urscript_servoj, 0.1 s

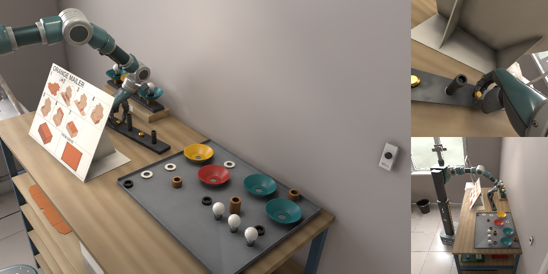R joints -12 100 -64 56 -11 82 10, 126 -636 36, 0 1 -100, -8 100 0, 13, tips 15 33 124, 24 61 124, 6 62 124, -10 40 65, -21 39 59. Torso joints 789. Base. Camera -1231 -329 787, 76 -40 -52, -45 -89 3
servoj([-0.2012, 1.7381, -1.1148, 0.9774, -0.1985, 1.4256, 0.1732])
rq_move(220)
set_thumb([0.015, 0.033, 0.124])
set_index([0.024, 0.061, 0.124])
set_middle([0.006, 0.062, 0.124])
set_ring([-0.010, 0.040, 0.065])
set_little([-0.021, 0.039, 0.059])
set_torso([0.789])
set_base([0.000, 0.000, 0.0000])

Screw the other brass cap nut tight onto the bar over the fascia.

servoj([-0.2013, 1.7386, -1.1294, 0.9747, -0.1701, 1.4244, 0.1831])
rq_move(254)
set_thumb([0.018, 0.056, 0.114])
set_index([0.022, 0.051, 0.121])
set_middle([0.006, 0.050, 0.119])
set_ring([-0.010, 0.040, 0.062])
set_little([-0.020, 0.040, 0.056])
set_base([0.000, 0.000, -0.0002])
